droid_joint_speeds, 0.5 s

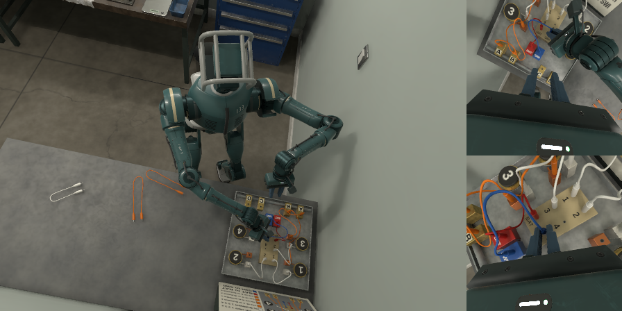R joints 75 -2 -86 49 72 -46 6, 635 120 854, 42 46 -79, 74 -67 0, 11. L joints 107 41 -88 107 89 -89 61, 487 147 1060, 34 -3 -94, -8 -100 0, 27. Torso joints 356. Base. Camera 753 -244 2203, -37 20 -91, 22 97 12

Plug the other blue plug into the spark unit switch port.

[-0.04, -0.03, 0.00, -0.06, 0.00, 0.04, -0.04, 1.00, 0.00, 0.00, 0.00, -0.01, 0.00, 0.00, -0.01, 0.76, 0.000, 0.000, 0.000, 0.000]
